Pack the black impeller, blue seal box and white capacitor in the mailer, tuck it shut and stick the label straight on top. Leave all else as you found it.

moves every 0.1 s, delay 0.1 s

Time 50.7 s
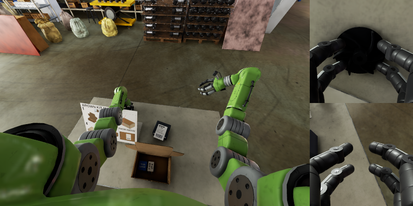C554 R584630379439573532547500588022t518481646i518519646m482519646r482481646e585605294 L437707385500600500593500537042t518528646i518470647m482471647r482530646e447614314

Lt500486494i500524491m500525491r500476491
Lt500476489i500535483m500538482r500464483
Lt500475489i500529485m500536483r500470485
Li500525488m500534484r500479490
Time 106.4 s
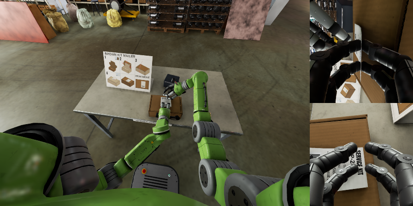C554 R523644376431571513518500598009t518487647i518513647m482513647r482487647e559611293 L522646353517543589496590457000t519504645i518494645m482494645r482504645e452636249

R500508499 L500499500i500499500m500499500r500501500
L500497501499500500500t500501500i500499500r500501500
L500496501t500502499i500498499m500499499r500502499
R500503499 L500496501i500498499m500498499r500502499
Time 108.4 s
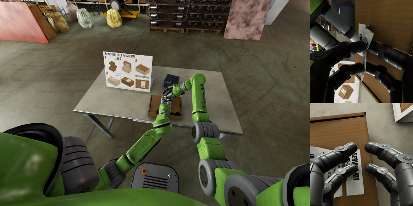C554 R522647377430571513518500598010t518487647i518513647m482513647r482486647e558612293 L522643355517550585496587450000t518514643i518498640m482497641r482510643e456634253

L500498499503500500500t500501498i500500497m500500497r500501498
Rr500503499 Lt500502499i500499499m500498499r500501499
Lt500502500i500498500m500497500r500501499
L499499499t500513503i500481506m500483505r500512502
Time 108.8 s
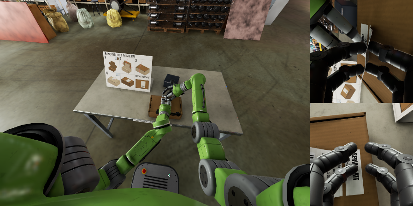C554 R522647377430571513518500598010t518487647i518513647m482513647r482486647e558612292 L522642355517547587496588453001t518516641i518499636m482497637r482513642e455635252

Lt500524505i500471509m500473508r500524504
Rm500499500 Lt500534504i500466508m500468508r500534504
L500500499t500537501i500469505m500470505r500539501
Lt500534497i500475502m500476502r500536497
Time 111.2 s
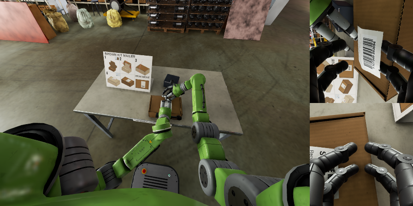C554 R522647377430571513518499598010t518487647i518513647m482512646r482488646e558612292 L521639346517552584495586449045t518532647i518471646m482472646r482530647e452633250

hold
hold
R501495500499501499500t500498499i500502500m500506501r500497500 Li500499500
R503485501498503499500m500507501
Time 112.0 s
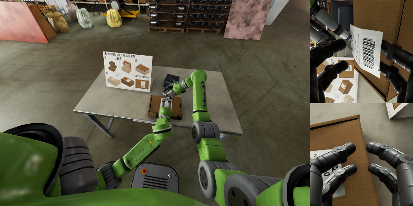C554 R523642377436575517530505595014t518485647i518515647m482518647r482485646e557610291 L521639345517552584495586448045t518531646i518471646m482472646r482530647e452633249

R499496496490520492500 Lm500499500
R499497496490521492500
R499499496490522491500 L500500501
R499499496490522491500 L500499502
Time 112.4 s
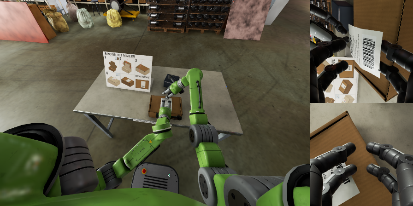C554 R523641376451584523558512580014t518485647i518515647m482515646r482485646e553609288 L521639346517552584495586449045t518531646i518471646m482472646r482530647e452633250

R498498495489521491500e488493502 L500499505501500500500
R498498495489521491500e488492505 L500499508
R499498497490522491500 L500500509501500500500
R499499497490522491500 L501501509
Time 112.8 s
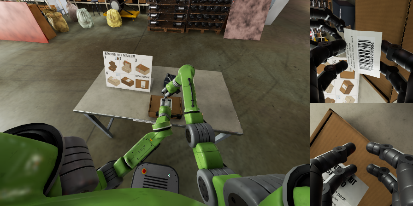C554 R523640375471593521583514555014t518485647i518515647m482515646r482485646e548606288 L521638348517551584495586449045t518531646i518471646m482471646r482530647e454633251

R499499496490522491500 L500504509
R499499496489522491500 L501505509
R499498496489522491500 L501506508
R499498496490522491500 L501507506
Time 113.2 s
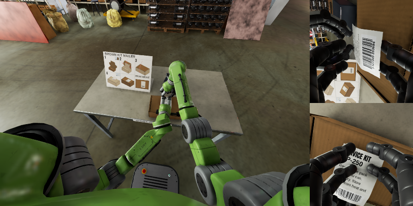C554 R524641373489599512597508522014t518485647i518515647m482515646r482485646e543599292 L521640353517551585495586450045t518531646i518471646m482471646r482530647e456634252

R500499497493516493500 L500506503
R500499498497507497500 L500502501
hold
hold
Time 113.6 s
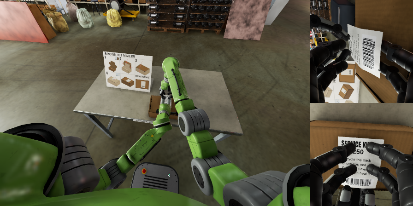C554 R524641372501600503600499499014t518485647i518515647m482515646r482485646e540592296 L522643355517550585495586450045t518531646i518471646m482471646r482530647e456634252

hold
hold
hold
R501500500 L500499499
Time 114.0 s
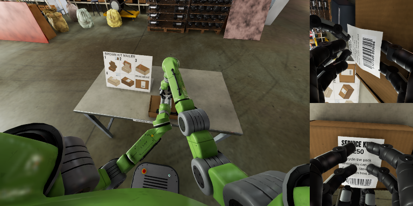C554 R524641372501600503600499499014t518485647i518515647m482515646r482485646e540592296 L522643355517550585495586450045t518531646i518471646m482471646r482530647e456634253

R501500499
hold
hold
hold
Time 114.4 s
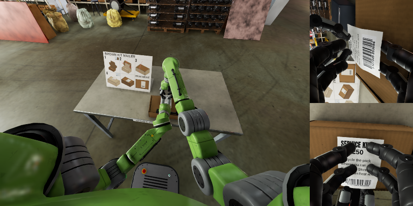C554 R524641372501600503600499499014t518485647i518515647m482515646r482485646e540592296 L522643355517550585495586450045t518531646i518471646m482471646r482530647e456634253

L500500498501500499500t500494499i500510499m500510498r500491498
L500501497502500499500t500483495i500524493m500524492r500476492
L500502497502500500500t500474490i500536484m500536484r500464484
L500502497502500500500t500477490i500532484m500532484r500469485
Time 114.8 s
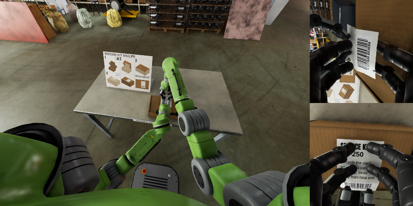C554 R524641372501600503600499499014t518485647i518515647m482515646r482485646e540592296 L522643354517549586496587451019t518520644i518485643m482486642r482516643e455634252

L500502497502500500500t500482493i500524488m500523489r500478490
L500502497502500500500t500486496i500516493m500521490r500481492
L500501497502500500500
L500501497502500500500i500517490m500521488r500479490
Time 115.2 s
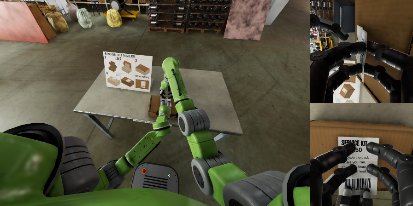C554 R524641372501600503600499499014t518485647i518515647m482515646r482485646e540592296 L522644353517546587496588454000t518510642i518499638m482496640r482507641e454635251

L500501497502500500500i500518489m500521487r500479489
L501502497
L501502497502500500500i500518488m500522486
Li500519487
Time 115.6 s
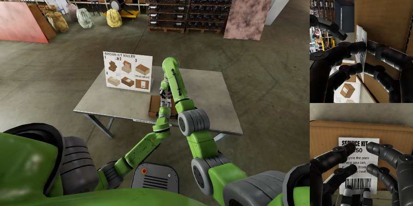C554 R524641372501600503600499499014t518485647i518515647m482515646r482485646e540592296 L522645353517544588496590456000t518510643i518499639m482496640r482507641e453635250

L500501497502500500500r500480489
L500501497502500499500i500519486
L500502497502500499500
L500501498502500500500
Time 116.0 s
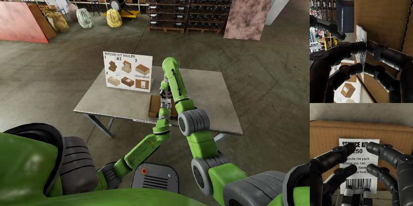C554 R524641372501600503600499499014t518485647i518515647m482515646r482485646e540592296 L522645352517542589497591458000t518510643i518499638m482497640r482507642e452636249

L500501498i500520485r500480490
hold
hold
Lt500487493i500521484m500522485r500481490
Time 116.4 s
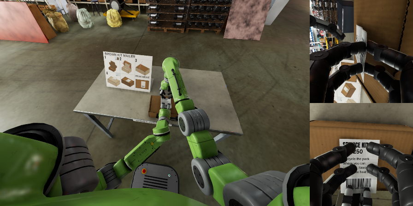C554 R524641372501600503600499499014t518485647i518515647m482515646r482485646e540592296 L522646351517541590496591459000t518510643i518500638m482497640r482507642e451636249

R500500499
R500505497500501500500 L500500500498501500500
R500509495500502500500 L500501500496502500500i500521483r500481491
R499512494500502500500 L500502500496502501500
R499512494500502500500 L500501500496501501500
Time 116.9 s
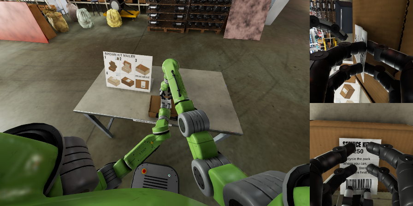C554 R524643371501600503600499498014t518485647i518515647m482515646r482485646e540593295 L522646352519543588496590457000t519510643i518500638m482497640r482507642e452636249

R500511496 Lt500487494i500522482r500482491
R500511498
R500511498
R500510498 Lt500490496i500517487m500518489r500486494
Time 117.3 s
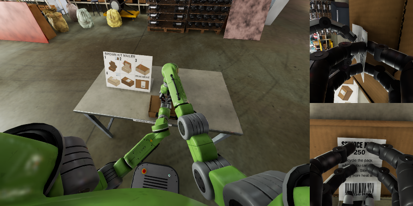C554 R524648370501600503600499496014t518485647i518515647m482515646r482485646e540597294 L522647352519547586495588454000t519510643i518500638m482497640r482507642e452635249

R501508498r500499501 L501498500t500497499i500506496m500505497r500494498
Rm500500501r500498502 L501497501t500501500i500499500m500498501r500499499
L501496502t500501500m500497501r500499499
R500505499 L501496502t500501499i500499500m500497500r500499499
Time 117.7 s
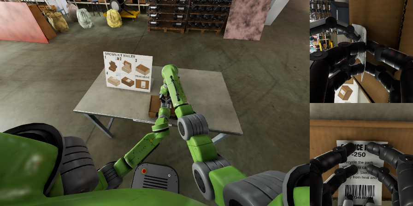C554 R524650370501600503600499496014t518485647i518515647m482515646r482486645e540597294 L522647352519547586495588453000t519511644i518499638m482497640r482510644e453635250

Rr500497502 L500496500t500502500i500499500m500497500r500499499
L500496500t500506500i500492502m500491502r500505500
Rr500496503 L501496500t500516502i500478505m500481504r500515501
L501496500t500522502i500475506m500477505r500522501
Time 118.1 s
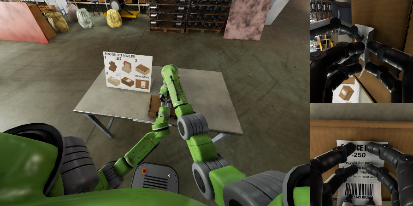C554 R524650370501600502600499496014t518485647i518515647m482514646r482487646e540597294 L522645353519547586494588454004t519516644i518496639m482493641r482514644e453635250

L501496500t500522502i500479505m500481504r500522501
Rm500501501r500495502 L501497501t500518501i500488503m500488502r500518500
Rr500494502 L501499501t500512501i500494502r500513500
L500500501t500505500i500501500m500502500r500505500
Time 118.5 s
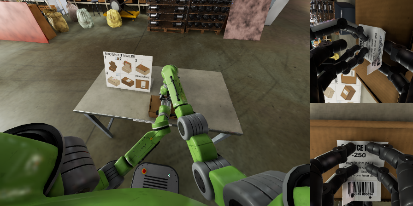C554 R524650370501600503600499496014t518485647i518515647m482515647r482487647e540598294 L522643354519546586495588454052t519538646i518471646m482470646r482535646e454635251

Rr500493502 Lt500490500i500512498m500513498r500488499
Rm500502501 Lt500477497i500526492m500527492r500471494
Rr500493502 Lt500468492i500536484m500537484r500459486
Rr500493502 Lt500501501i500487502m500486502r500504501
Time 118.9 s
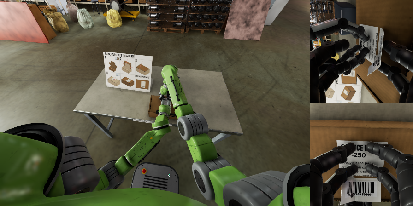C554 R524650370501600503600499496014t518485647i518515647m482514647r482487647e540598294 L522643354519547586494588453036t519532646i518480644m482480644r482529645e454635251

Rr500493502 Li500475507r500514502
Lm500468509r500521504
R501504498 Lm500487502r500516502
Lr500503500
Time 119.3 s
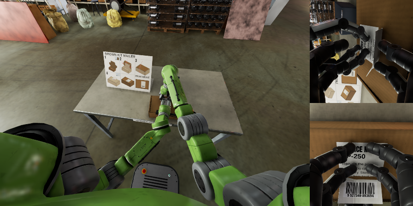C554 R524650370501600503600500496014t518485647i518515647m482514647r482485647e540598294 L522643354519547586495588454045t519532647i518471646m482470646r482532647e454635251

Rm500503501 Lm500501500r500499500
L501501499r500498500
L501501500r500498500
hold
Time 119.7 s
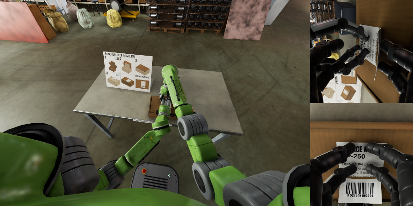C554 R524650370500600503600500496014t518485647i518515647m482514647r482485647e540598294 L522643354519547586494588453050t519533647i518467646m482467647r482534647e454635251

Rr500495501
hold
L499499494
Rt500501500m500504501 L498497484
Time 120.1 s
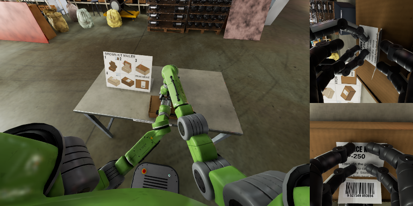C554 R524650370500600503600500496014t518485647i518515647m482514647r482484647e540598294 L522643354519547586494588453050t519533647i518467646m482467647r482533647e454635251

L493494478
L485492478
R500499497t500497499i500504500m500508500r500493501e500504500 L475489482499499499500
R500491497t500496499i500505500 L465486487499498498500
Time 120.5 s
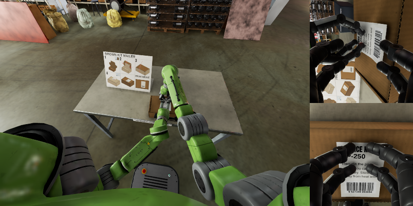C554 R524650370500600503600500496014t518485647i518515647m482515647r482483647e540598294 L518641346519547586494588454050t519533647i518467646m482467647r482533647e448634247

R499485491t500497500i500503500m500505500 L462485494498495496500
R498485478m500499500r500502500 L466488503495490492500
R498490469m500497500r500504499e503497475 L471490512493485488500e504499498
R499491468 L475491517492482486500
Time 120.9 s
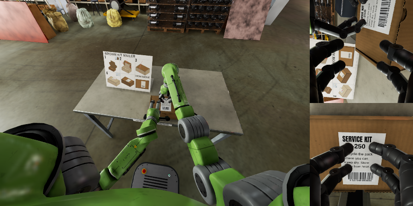C554 R523645365501600503600499496021t518482646i518519647m482521647r482477647e541597289 L503636343516549585505586449050t519533647i518467646m482467647r482533647e442631238

R499499474m500498500r500503499 L477491519491481486500
R499512485 L477492519491481486500
R499519494 L476492520491481485500
R500519497 L476492520491481485500
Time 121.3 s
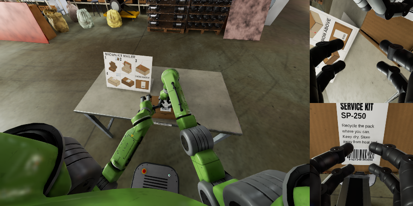C554 R522647356501600504600499496021t518482647i518519647m482519647r482482646e541600281 L492633352505558581537575445050t519533647i518467647m482467647r482533647e450631244

R500512498 L476491519491481485500
L476491518491482485500
L481493514493486489500
L491496506497493495500
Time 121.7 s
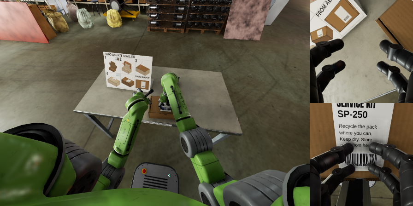C554 R522652355501600503600499496020t518482646i518518646m482518647r482482646e542602280 L481630361498568573568554450050t519533647i518467647m482467647r482533647e456628255

hold
hold
Ri500499500
hold
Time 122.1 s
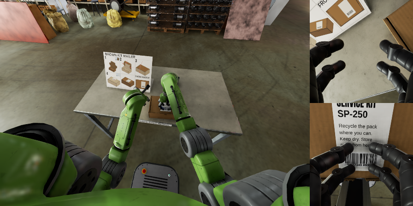C554 R522652355501600503600499496020t518482646i518518646m482518646r482482646e542602280 L479629362497571571573550453050t519533647i518467647m482467647r482533647e457627257

R501501499
R501492499500500501500r500499501
R504482499502498501500t500496500i500503500m500503500r500496500
R511477499506491502500t500491500i500509500m500509500r500491500
R520478498509484503500t500486500i500514500m500514500r500487500
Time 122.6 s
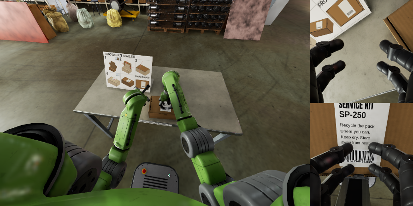C554 R523647355499600505600501499023t518480647i518519646m482519647r482480647e542600279 L479629362497571571573550453050t519533647i518467647m482467647r482533647e457627257

R525479499511481505500i500513500m500512500r500488500
R526480500512480505500i500508500e516517487 Le500499501
R527481500512479504500e515518490 Le500498501
R527482500512478504500 L500500500
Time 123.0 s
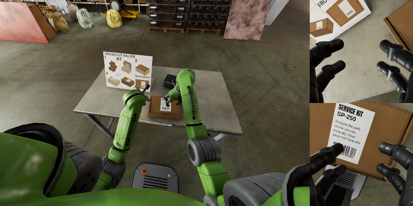C554 R534637356489597521596505528049t518467647i518532647m482532647r482468647e548604272 L479628362497571571573550453050t519533647i518467647m482467647r482533647e457625257

R527481501512479505500
R527482500512479505500
R527481500512479505500
R525483500512480504500
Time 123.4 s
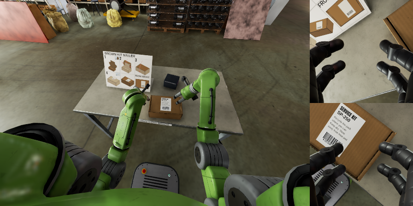C554 R545628356473591533581503558050t518467647i518533647m482533647r482467647e555607268 L479628362497571571573550453050t519533647i518467647m482467647r482533647e457625257

R515489500508488502500
R505496499502496501500
hold
hold
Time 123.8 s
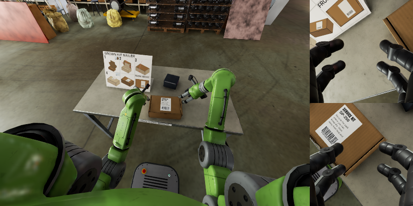C554 R550624357465587536571500570050t518467647i518533647m482533647r482467647e559607268 L479628362497571571573550453050t519533647i518467647m482467647r482533647e457625257

hold
hold
hold
hold
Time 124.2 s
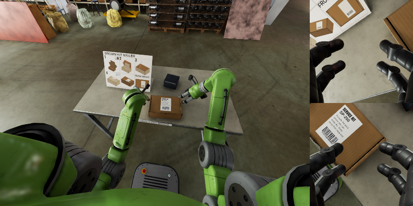C554 R550624357465587536571500570050t518467647i518533647m482533647r482467647e559607268 L479628362497570571573550453050t519533647i518467647m482467647r482533647e457625257

hold
hold
hold
hold
